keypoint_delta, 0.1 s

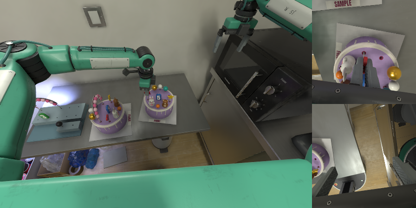R 337 284 546, -1 100 0, 100 1 7, 110. L -48 477 445, -1 100 0, 11 0 99, 5. Base. Camera 633, 0 79 61, 100 0 0

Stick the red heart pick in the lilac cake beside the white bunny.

R500500500 L501514500500500505499500496 B500500500
